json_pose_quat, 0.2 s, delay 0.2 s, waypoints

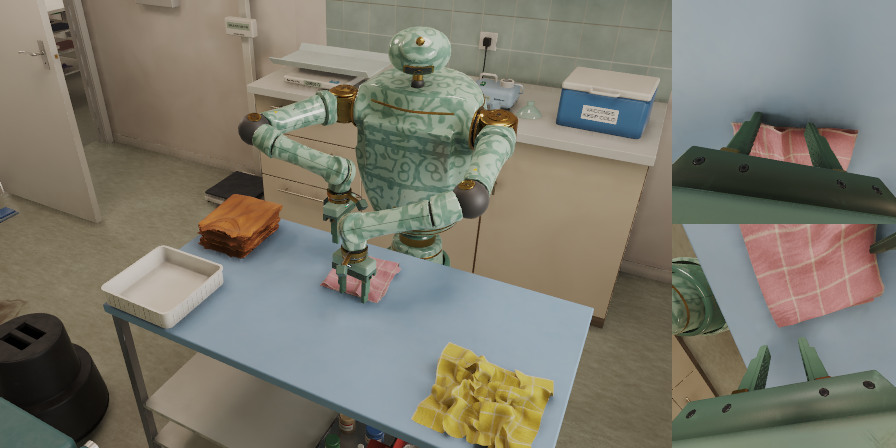R 355 -105 72, 0 0 -100, 100 1 0, 40. L 512 23 14, 0 -2 -100, -12 -99 2, 60. Base. Camera 1613 611 1001, -74 -43 -52, -49 87 -2
{"right": {"position": [0.355, -0.105, 0.072], "rotation": [0.002, -0.705, -0.709, -0.001], "gripper": 0.040}, "left": {"position": [0.512, 0.023, 0.014], "rotation": [0.008, 0.998, -0.062, -0.001], "gripper": 0.060}, "base": [0.000, 0.000, 0.000]}

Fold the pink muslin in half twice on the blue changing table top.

{"right": {"rotation": [0.002, -0.708, -0.706, 0.002]}, "left": {"position": [0.512, 0.023, 0.012], "rotation": [0.008, 0.998, -0.066, -0.001], "gripper": 0.069}}
